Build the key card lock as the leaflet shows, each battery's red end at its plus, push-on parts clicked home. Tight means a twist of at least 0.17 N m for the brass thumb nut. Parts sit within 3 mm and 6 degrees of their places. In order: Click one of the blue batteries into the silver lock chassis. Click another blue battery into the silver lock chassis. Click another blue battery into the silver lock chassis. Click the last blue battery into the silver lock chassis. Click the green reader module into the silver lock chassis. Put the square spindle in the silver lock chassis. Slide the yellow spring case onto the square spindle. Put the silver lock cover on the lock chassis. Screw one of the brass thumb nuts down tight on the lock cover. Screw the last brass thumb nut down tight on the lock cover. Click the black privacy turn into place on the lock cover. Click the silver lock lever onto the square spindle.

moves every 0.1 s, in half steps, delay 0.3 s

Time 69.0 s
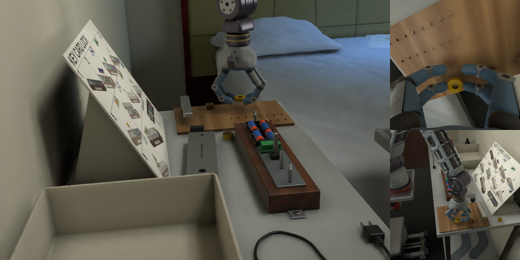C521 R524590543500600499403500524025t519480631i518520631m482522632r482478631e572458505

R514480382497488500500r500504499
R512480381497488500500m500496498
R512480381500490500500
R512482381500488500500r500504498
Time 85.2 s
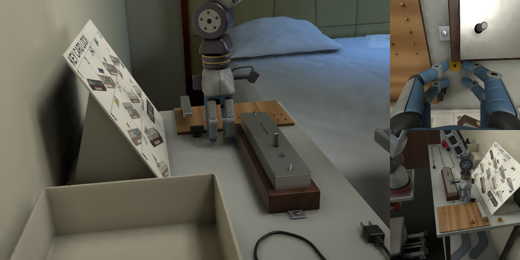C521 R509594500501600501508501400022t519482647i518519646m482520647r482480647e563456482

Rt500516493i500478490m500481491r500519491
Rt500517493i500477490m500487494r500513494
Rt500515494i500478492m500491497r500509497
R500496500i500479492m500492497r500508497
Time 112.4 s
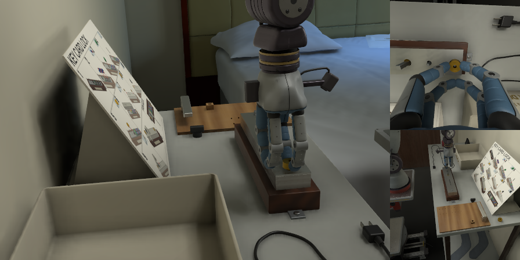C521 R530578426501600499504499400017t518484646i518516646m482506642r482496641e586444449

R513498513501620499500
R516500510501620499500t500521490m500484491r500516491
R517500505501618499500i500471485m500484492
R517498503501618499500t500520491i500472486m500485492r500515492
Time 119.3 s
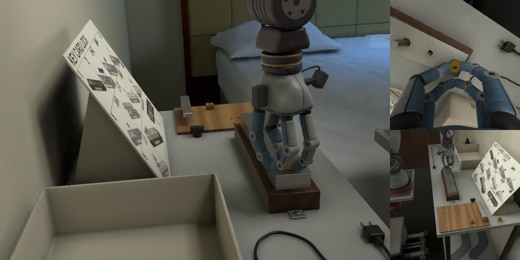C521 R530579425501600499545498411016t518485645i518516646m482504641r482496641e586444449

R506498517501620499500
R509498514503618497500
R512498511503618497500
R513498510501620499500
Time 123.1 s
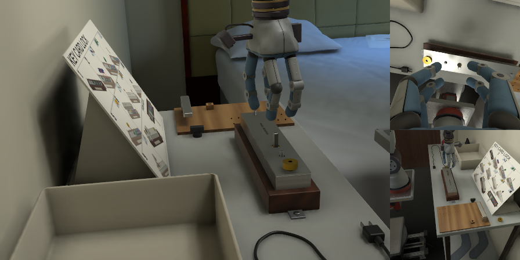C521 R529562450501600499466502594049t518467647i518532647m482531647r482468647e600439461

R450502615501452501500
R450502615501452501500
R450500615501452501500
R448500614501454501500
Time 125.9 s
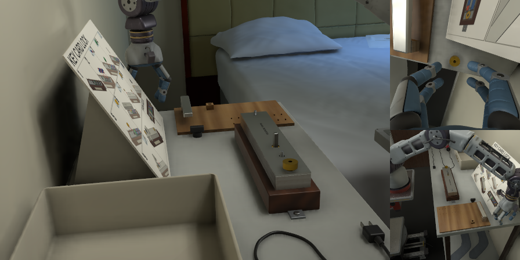C521 R464588553500600500406500465048t518468647i518532647m482532647r482468647e540491509

R500510500t500506500i500495500m500495500r500505500
R500504500t500505500i500495500m500495500r500505500
R500504500t500503498i500494498m500495498r500505498
Rt500509496i500486495m500487495r500513495
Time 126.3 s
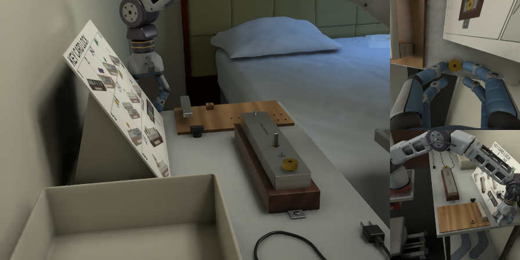C521 R464594554500600500405500468025t518479647i518521647m482521647r482479647e539493510

Rt500515493i500478490m500481491r500519491
Ri500478490m500483492r500517492
Rt500516493i500477490m500489495r500511495
Rt500516494
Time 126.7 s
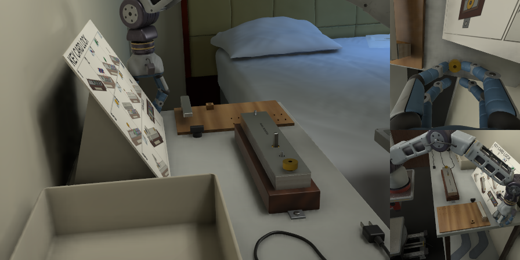C521 R464595554500600500405500468019t518483646i518518646m482514645r482487645e539494510

Ri500478491
R503486500
R508462500
R527438504
R555422506t500514494i500479491m500492497r500508497
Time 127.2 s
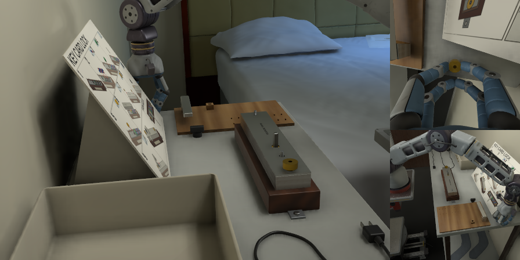C521 R464595553500600500405500468017t518484646i518517646m482506641r482494641e539494510

R581422494500486500500t500513495i500480492m500493498r500507498
R594436469501462499500m500494498r500506498
R594458440500438497500t500512495i500482493m500495498r500505498
R589474419499418499500t500511496i500484494m500497498r500503498
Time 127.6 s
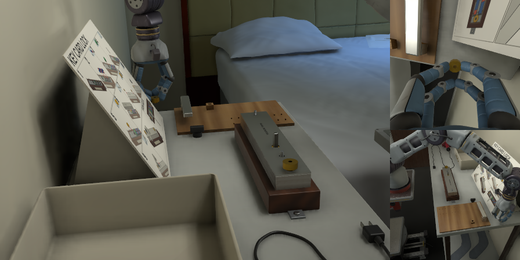C521 R470584554500600500405500468017t518484646i518517646m482506642r482494642e544484509

R582488407499406499500t500509496i500486495m500499499r500501499
R576494401500402500500t500509497i500487496
R572498400500400497500m500499500r500501500
R572498400500400497500t500511496i500484494m500496499r500504499
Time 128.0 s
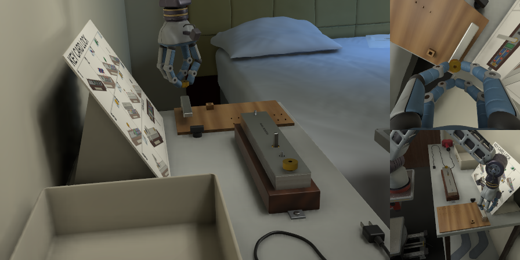C521 R489574543500600500426500433018t518483646i518517646m482506642r482494642e559464500

R572500400499400499500
R573498401499400499500t500510496i500486494m500498499r500502499
R570500401499402499500t500508497i500488496m500500499r500500499
R569502403499402499500t500507498i500490497m500502501r500498501
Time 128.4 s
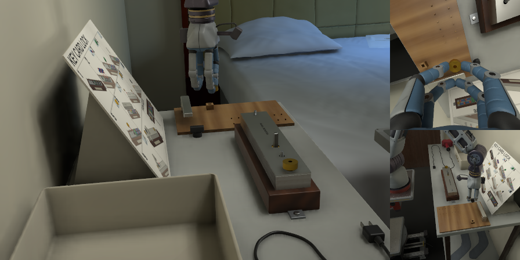C521 R504573522500600501489501401018t518483646i518518646m482507643r482493643e571452488

R561508417499416499500
R547516437499436499500t500508497i500488496m500499500r500501500
R528516460499460499500m500499500r500501500
R511508483t500506497i500490496m500501500r500499500
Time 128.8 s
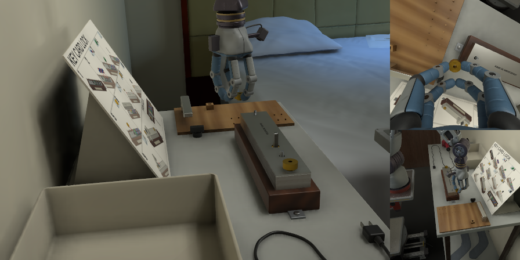C521 R519573501500600501557501418018t518483647i518518646m482508643r482493643e583445477

R503502497500496500500t500505498i500492497m500503501r500497501
Rm500504501r500496501
Rt500508498i500490497m500499500r500501500
R499500501t500512496i500484494m500492497r500508497
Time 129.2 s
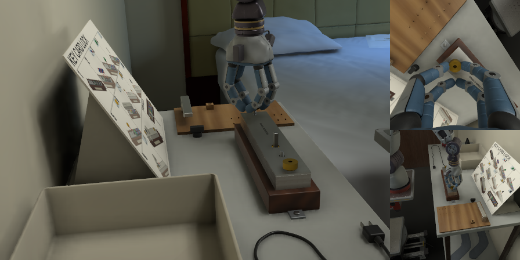C521 R526576492500600501580500440019t518483646i518518646m482508643r482492643e586443473

R499502501t500514494i500481492m500489495r500511495
R501506501t500513495i500482493m500493497r500507497
R501508501t500510497i500486496m500498500r500502500
R500508500t500507498i500488497m500501501r500499501
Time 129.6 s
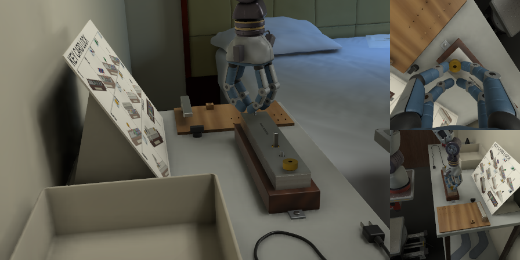C521 R526576492500600501580500440018t518483647i518518646m482508643r482492643e586443473

R500508500t500506498i500490497m500502501r500498501
R500506500t500505498i500492497m500504501r500496501
Ri500493498m500504502r500495502
Rt500504499i500494499m500505502
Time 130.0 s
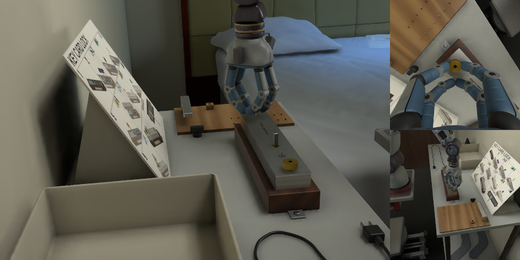C521 R526577492500600501580500440018t518483647i518518647m482507643r482493643e585444474

Ri500495499r500496501
Rt500503499
R500502500500506500500t500507498i500490497m500497499r500503499
R499502501500518500500t500512495i500482493m500489495r500511495
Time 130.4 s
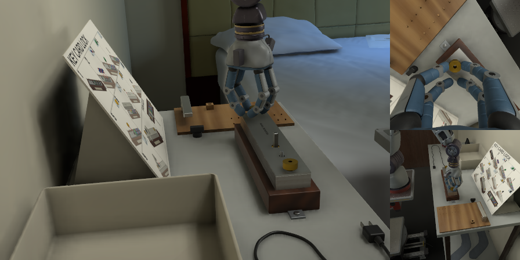C521 R526578492500600501580500440019t518483647i518518647m482512645r482488645e585444474

R496502507500546500500t500518492i500474488m500481491r500519491
R492502511500582500500t500519492m500484492r500516492
R493502516500608500500t501517493i500475489m500489495r500511495
R495500517499618501500i500476489
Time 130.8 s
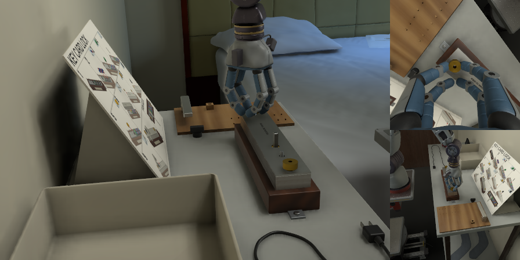C521 R525578492500600501574500433018t518483647i518517647m482507643r482493643e585444474

R499500518499618501500t501516494i500477490m500490496r500510496
R503500520500618500500t500515494m500491496r500509496
R507502518500620500500i500478491m500492496
R510502515500620500500t500513495i500480492m500493497r500507497
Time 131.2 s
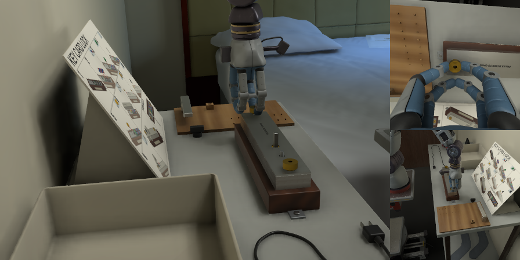C521 R524578495500600500507500400017t519484646i518517647m482506643r482494642e583444475

R513500513499618501500t500512495i500481492m500495497r500505497
R516500510499618501500t500511496i500482493m500496498r500504498
R519502507500618500500i500483493
R518502504500618500500i500482493m500495498r500505498
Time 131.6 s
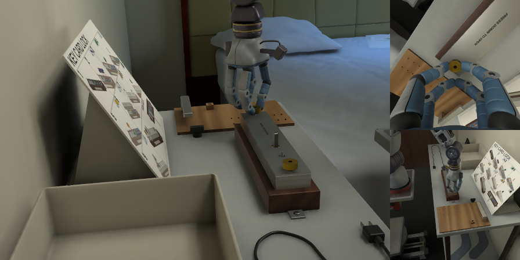C521 R525578499500600500429500430017t518484647i518517647m482506643r482494643e584444477

R520500500500620500500
R518500495500620500500
R517502491500618500500
R514502488499618501500
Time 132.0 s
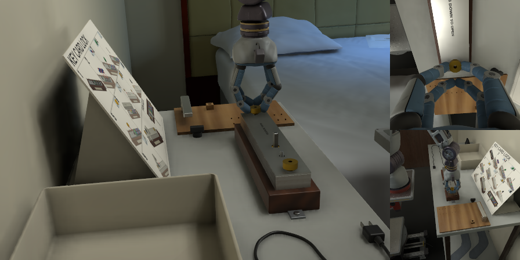C521 R529578500499600500400499507018t518484647i518518647m482506643r482494643e586444477

R511502486499618501500
R508500483499620499500
R505500483499620499500
R501502482500620500500
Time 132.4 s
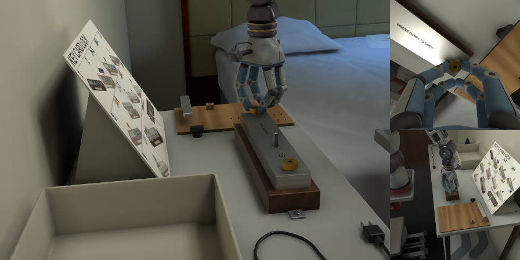C521 R532578498498600500440498580018t518484647i518518647m482506643r482494643e589443476

R497502483500618500500
R493502485500618500500
R490500485500620500500
R487500487500620500500
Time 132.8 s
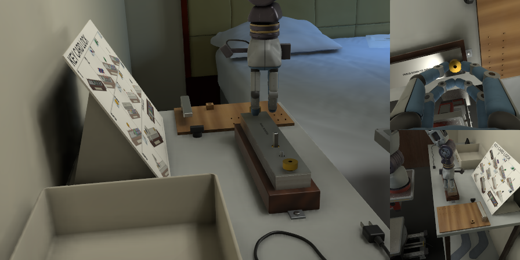C521 R533578494499600501522499598018t518484647i518518647m482506643r482494643e590442474

R484502490500620500500
R483502495500618500500i499484493m500496498r500504498
R486502497500594500500
R493500499499548501500
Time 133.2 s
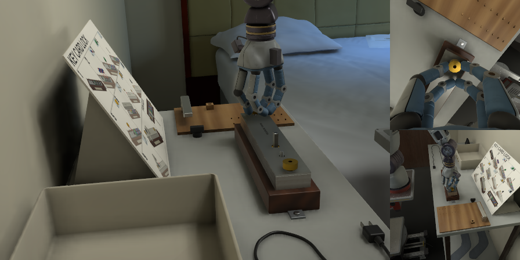C521 R531578491500600502588499548018t518483647i518517647m482506643r482494643e588442473

R499500501
R501500501500502500500t500512495i499482493m500495498r500505498
R500502500
Rt501513495i499482493m500494497r500506497
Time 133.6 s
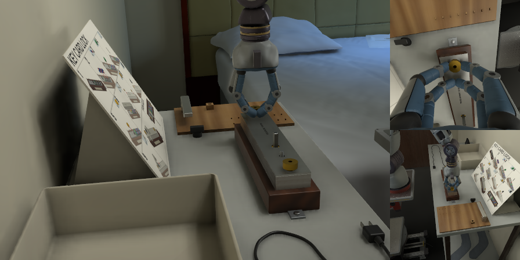C521 R528578491500600501600500497018t518483647i518517646m482506643r482494643e586443473

Rt501514495i499481493m500493497r500507497
R500500500500498500500t500507498i500490497m500496499r500503499
R501500501t499500500i500499500m500500501r500500501
R503500500500488500500t499499500i500501500m500501500r500499500
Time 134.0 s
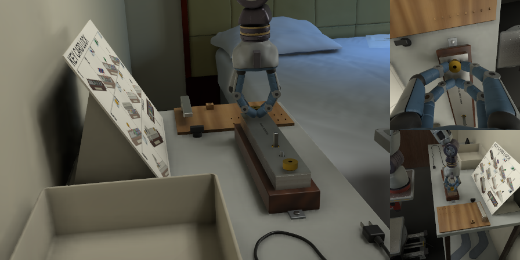C521 R528578491500600502600500496018t518483647i518517646m482506643r482494643e586443473

R506500500500472500500
R509500503500444500500t500500499m500501499r500499499
R513500504499410499500t500499500i500501500m500502500r500499500
R516500507499388499500t500495499i500505499m500506500r500494500
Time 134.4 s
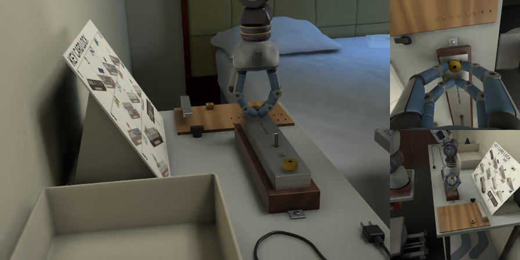C521 R529578491500600502600500503021t518481647i518519647m482507644r482493643e587443473

R516500510500380500500t500494499i500507499m500511502r500489502
R512498514500380500500i500505500m500512503r500488503
R509498517500380500500t501499500i500502500m500509502r500490502
R505500518500378500500i500499501m500506502r500494502
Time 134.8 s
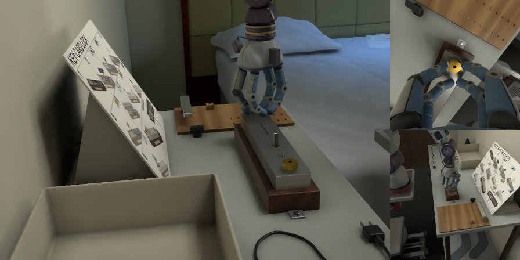C521 R531578492500600501577500563027t518478647i518521646m482511643r482490643e588442473

R502500518500378500500
R497500517501380499500t500501500i500499500r500498501
R493500516501380499500
R489500514501378499500
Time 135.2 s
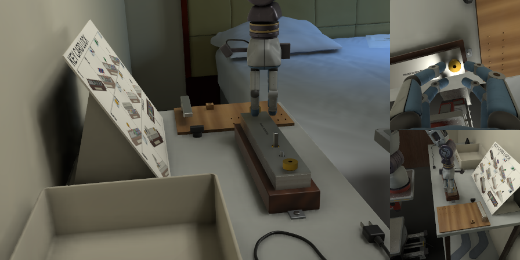C521 R533578495499600501501499600033t519476646i518525647m482522646r482478646e590442474

R486500514500378500500
R485500510500378500500
R483500506501380499500
R483500500501380499500
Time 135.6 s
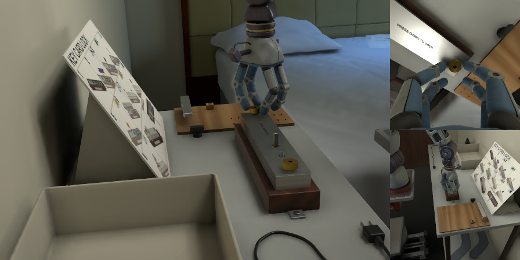C521 R531578499500600501424499565031t519476646i518524647m482523647r482477647e588443476

R483500497500380500500
R483500495500378500500
R484500490500378500500
R487500487501380499500
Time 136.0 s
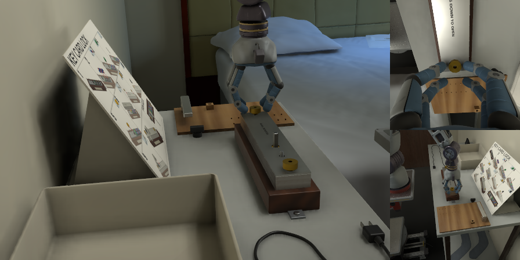C521 R528578500500600501401500484031t519476646i518524646m482523647r482477647e586444477

R490500485500380500500
R491500483500380500500
R497500483500380500500
R501500482500378500500
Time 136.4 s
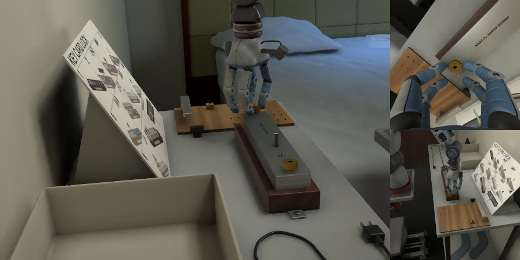C521 R525578498500600501449500414031t519476646i518524646m482523647r482477647e584444476

R505500483500378500500
R510500484500380500500
R513500487500380500500
R510500490500406500500
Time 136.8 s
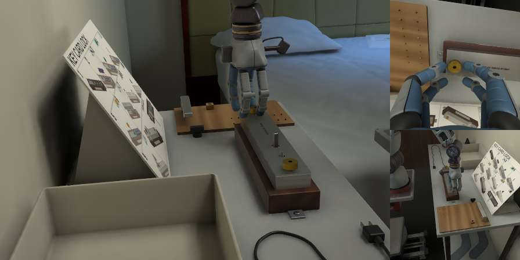C521 R524578494500600500533500406031t519476646i518524646m482523647r482477647e584444475

R506500494500452500500
hold
hold
R500500500500500500500
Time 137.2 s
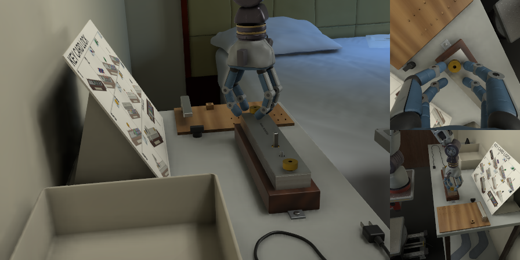C521 R526578491500600500588500452031t519476646i518524646m482523647r482477647e585443474

hold
Rt500503500i500497500m500496500r500503500
R500500500500502500500t500504500i500495500m500495500r500505500
R500500500500504500500t500504500m500494500r500505500
R499500501500506500500t500504500i500495500m500494500r500505500
R497500503500516500500t500499500i500495500r500505500
R496500504500534500500t500501500i500499500m500498500r500501500
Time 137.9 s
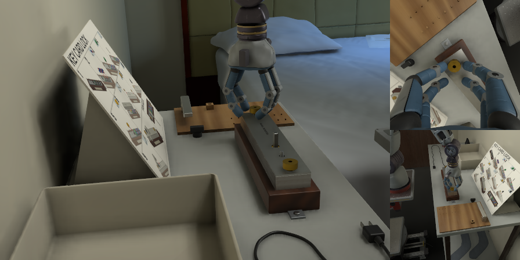C521 R527578491500600500589500454027t519479646i518522646m482520647r482479647e586443474

R492500506500562500500t500517493i500476489m500477488r500523489
R490500510500594500500t500532483i500457472m500459471r500541472
R490500513500612500500t500537476i500451461m500456463r500544464
R493500516500618500500t500534479i500454466m500465473r500535473
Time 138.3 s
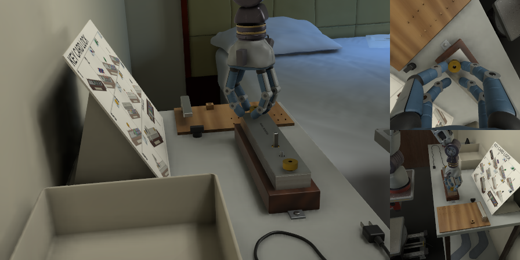C521 R526578492500600500582500443022t519480647i518518647m482515647r482484647e585444474

R496498518500620500500t500533480i500455468m500466475r500534475
R500498520500622500500t500532481i500455469m500467476r500534476
R505498518500622500500t500532482i500456470r500533476
R507498515500620500500m500468477r500533477
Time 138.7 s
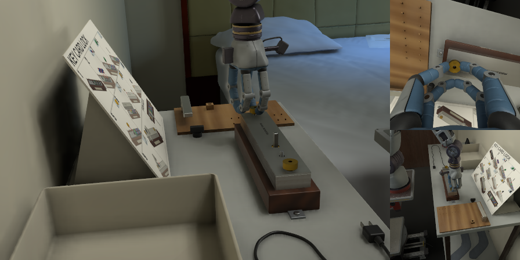C521 R524578494500600500521500402016t519484645i518516645m482504641r482495641e584444475

R512498514500620500500t500531483i500457471r500532477
R514498511500620500500t500530483i500458472m500469478r500532478
R517498508500620500500t500529484i500458473m500470479r500531479
R518498504500620500500
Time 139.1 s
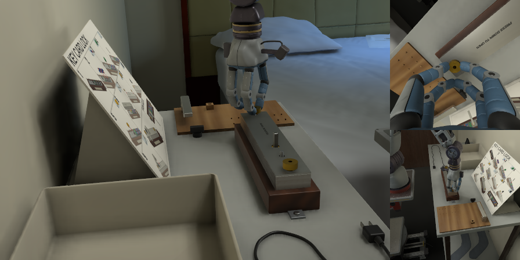C521 R525578498500600500439500421016t518484645i518516645m482504641r482494642e584444477

R518498501500620500500
R518498498500620500500t500529485i500459474m500471480r500530480
R517498494500620500500
R515498490499620501500
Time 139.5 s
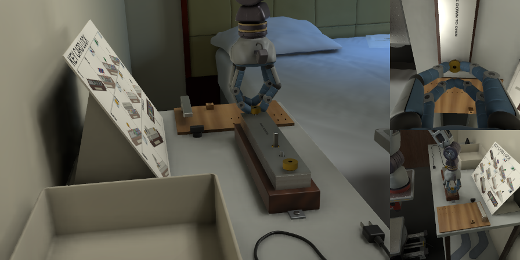C521 R528578500499600501400500495016t518484645i518516646m482504642r482494642e586444477

R513500487499620501500t500528485i500460475m500472481
R510500484500620500500r500529481
R507498481500620500500t500528486i500461476m500473482r500528482
R502498480499622501500t500527486
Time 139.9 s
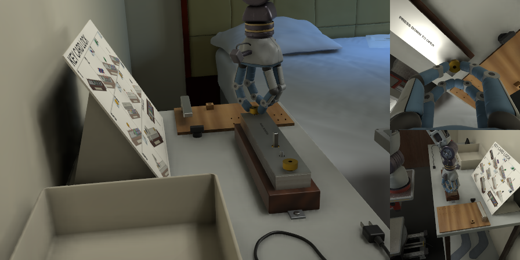C521 R532578498500600501432499573016t518484645i518516646m482504642r482494642e588443476

R498498482499622501500
R494500483500620500500i500462477
R490500485500620500500
R488498486499620501500
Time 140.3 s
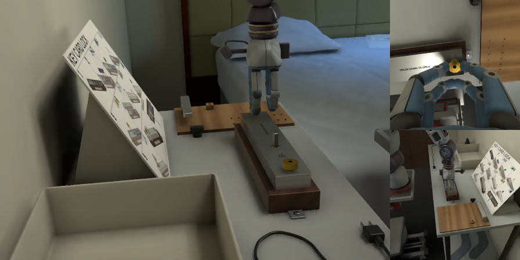C521 R533578495500600501512499599016t519484645i518516646m482504642r482494642e589442474

R486498489499620501500
R484498493500620500500
R487500496500596500500
R493500499500550500500
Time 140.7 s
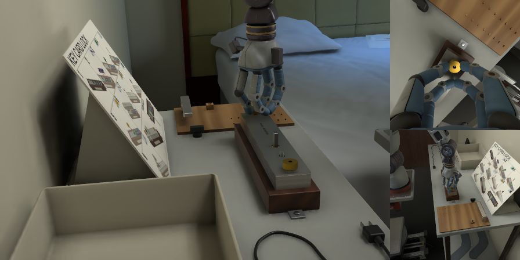C521 R531578492500600501583500555016t519484645i518516646m482504642r482494642e588442473

R499498499
hold
hold
R500498500500498500500t500514494i500479491m500486492r500515492
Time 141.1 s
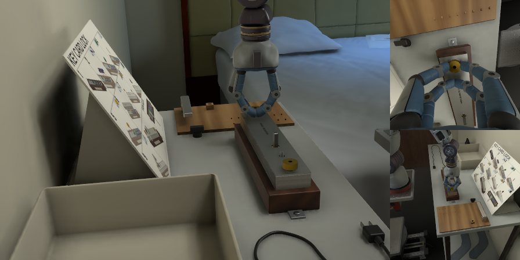C521 R528578491500600500600500494016t519484645i518516646m482504642r482494642e586443473

R501498501500494500500t499500500i500499500m500499500r500501500
R503498500500480500500t500499500i500501500m500501500r500499500
R506500500500460500500
R511500503500426500500t500500499m500500499r500500499
R514500505500398500500t500499500i500500499
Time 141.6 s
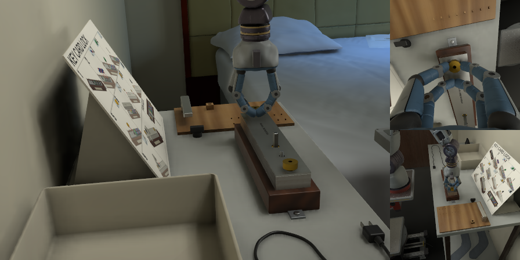C521 R528578491500600500600500495018t518483646i518517646m482505642r482494643e586443473

R514500508500382500500t500496499i500503499m500504500r500496500
R514500511500380500500t500494500i500505500m500512503r500489502
R512500514500380500500t500495501m500514504r500488504
R507500515500378500500t500499501m500512503r500490503
